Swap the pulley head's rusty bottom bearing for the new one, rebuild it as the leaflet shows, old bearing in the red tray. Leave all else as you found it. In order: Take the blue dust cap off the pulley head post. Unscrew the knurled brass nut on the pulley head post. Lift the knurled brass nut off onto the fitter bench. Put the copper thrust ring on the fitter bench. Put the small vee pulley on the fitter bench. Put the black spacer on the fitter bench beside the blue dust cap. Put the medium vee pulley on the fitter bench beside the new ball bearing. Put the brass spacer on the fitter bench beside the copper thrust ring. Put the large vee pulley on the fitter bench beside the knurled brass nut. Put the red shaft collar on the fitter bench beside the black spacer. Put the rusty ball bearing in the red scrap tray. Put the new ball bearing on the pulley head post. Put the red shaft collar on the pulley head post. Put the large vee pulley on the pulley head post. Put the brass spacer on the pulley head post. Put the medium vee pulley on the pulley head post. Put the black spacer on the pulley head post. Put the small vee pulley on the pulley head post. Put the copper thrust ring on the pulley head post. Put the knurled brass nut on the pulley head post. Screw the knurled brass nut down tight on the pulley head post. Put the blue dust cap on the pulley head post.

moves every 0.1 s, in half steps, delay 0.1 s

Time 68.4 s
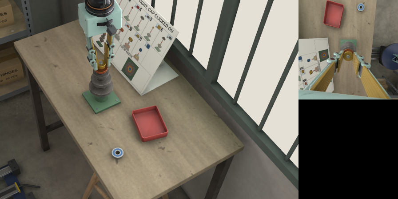C552 R479790522500600500417500444035e386636497

R500496500500422500500
R500496500500422500500
R500498500500422500500
R500500500500424500500
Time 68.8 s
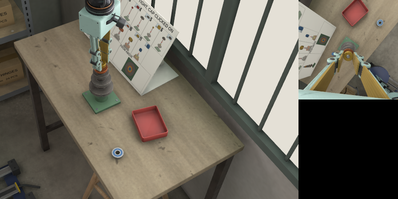C552 R479789522500600500464500407035e386636497

R500500500500424500500
R500500500500438500500
R500498500500470500500
hold
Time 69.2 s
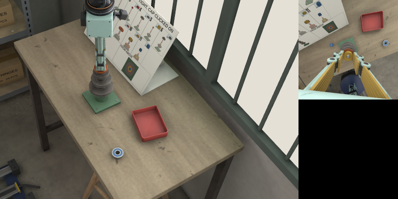C552 R479789522500600500506500400035e386636497

R500500500500500500500
hold
R500492500500504500500
R498474500500512500500
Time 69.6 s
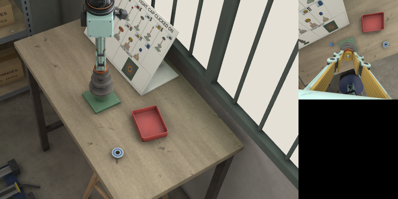C552 R479789522500600500505500400035e386636497

R496454502500520500500
R494438508500526500500
R483448517500528500500
R467484533500530502500
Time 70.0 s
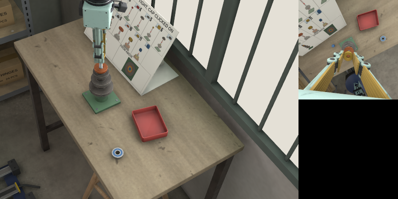C552 R477777524501600500487501401035e380630497

R454530544500530502500
R448558550500530502500
R448572550500530500500
R452582548500530500500
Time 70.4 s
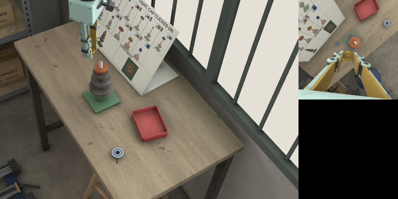C552 R466788534501600500464500407035e378631504

R454584546502530500500
R456586544502530500500
R456586540502530500500
R456588540502530502500
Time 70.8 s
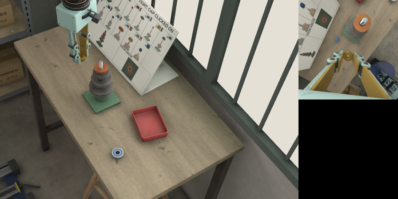C552 R456808544501600499443500418035e382637513

R458588538502530502500
R462590536502530500500
R467586533502528500500
R473578525502524500500
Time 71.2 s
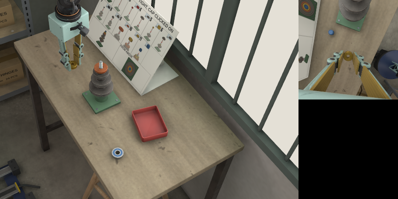C552 R448828552500600500425500433035e387647523

R483560515500518500500
R494534506
R498514500
R500502498502500500500
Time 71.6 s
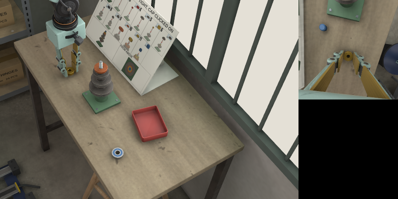C552 R445837554500600499420500440035e390652526

R500500500
hold
hold
R500500500500500500516
R500500500
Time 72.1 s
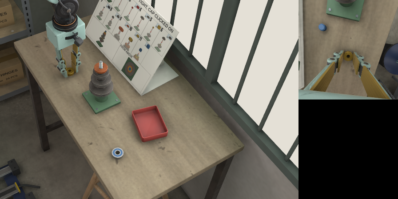C552 R445837554500600500420500440035e390652526

hold
hold
hold
hold
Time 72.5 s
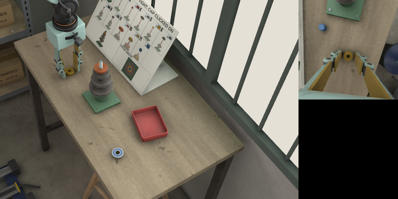C552 R445837554500600500420500440051e390652526

R500492500500500500512
R500476500
R504450496
R514424491
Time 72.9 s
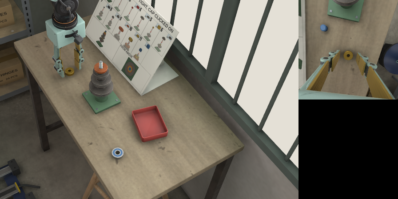C552 R446831554500600500420500440063e388648524

R527408481
R535406473
R544412466
R552416460
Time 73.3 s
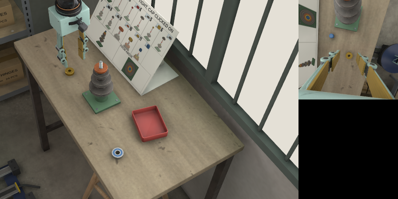C552 R453811548500600501420501440063e382638516

R556422452
R558428446
R561438441
R565452433
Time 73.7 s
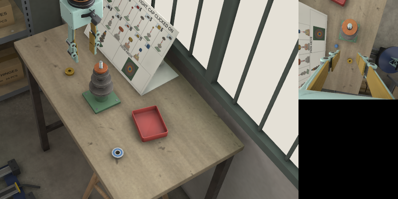C552 R466795537500600501420500440063e381634506

R565468429
R559488430
R544508446
R521522473
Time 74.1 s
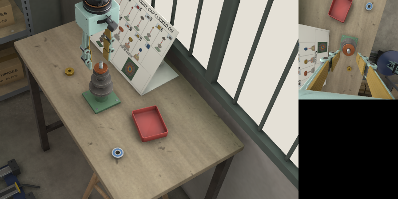C552 R478791523499600501420500440063e387637498

R506522492
R500512500
hold
hold
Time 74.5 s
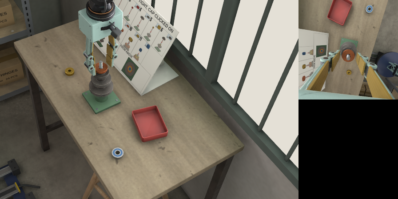C552 R479794522500600500420500440063e388638498

R500502500
hold
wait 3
R500502500500500500460
R500502500500500500460
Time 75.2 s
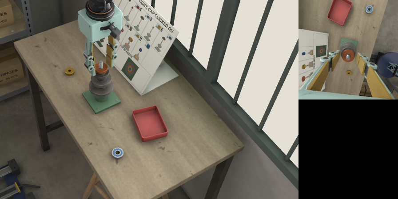C552 R479794522500600500420500440063e388638498

R500500500500500500460
R500498500500500500460
R500500500500500500490
R500500500500500500490
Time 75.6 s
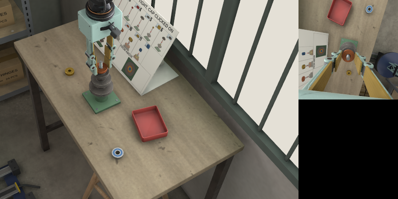C552 R479794522500600500420500440047e388638498

R500492500500500500490
R500476500
R500452500
R500426498
